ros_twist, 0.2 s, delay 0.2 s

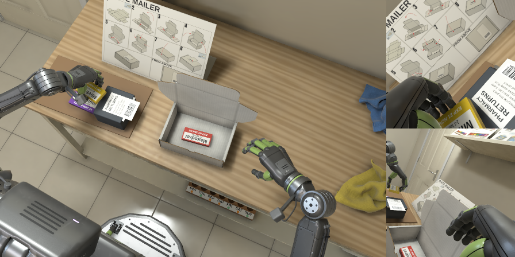R 458 -267 1084, 8 53 -84, 53 69 48, 50, tips 15 14 124, 21 79 125, 4 79 125, -13 79 122, -27 82 109. L 478 324 939, 1 1 -100, -99 13 -1, 50, tips 15 -10 125, 21 -76 125, 4 -76 126, -12 -75 122, -28 -90 109. Base. Camera 126 -263 2058, 32 18 -93, 48 -88 0

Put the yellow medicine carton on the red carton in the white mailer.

right_twist: {linear: {x: 0.000, y: 0.000, z: 0.000}, angular: {x: 0.00, y: 0.00, z: 0.00}}
right_gripper: {position: 0.050}
right_thumb: {thumb_x: 0.000, thumb_y: 0.000, thumb_z: 0.000}
right_index: {index_x: 0.000, index_y: 0.000, index_z: 0.000}
right_middle: {middle_x: 0.000, middle_y: 0.000, middle_z: 0.000}
right_ring: {ring_x: 0.000, ring_y: 0.000, ring_z: 0.000}
right_little: {little_x: 0.000, little_y: 0.000, little_z: 0.000}
left_twist: {linear: {x: 0.009, y: -0.225, z: 0.006}, angular: {x: 0.01, y: 0.04, z: -0.70}}
left_gripper: {position: 0.036}
left_thumb: {thumb_x: 0.000, thumb_y: 0.000, thumb_z: 0.000}
left_index: {index_x: 0.000, index_y: 0.000, index_z: 0.000}
left_middle: {middle_x: 0.000, middle_y: 0.000, middle_z: 0.000}
left_ring: {ring_x: 0.000, ring_y: 0.000, ring_z: 0.000}
left_little: {little_x: 0.000, little_y: 0.000, little_z: 0.000}
cmd_vel: {linear: {x: 0.000, y: 0.000}, angular: {z: 0.00}}
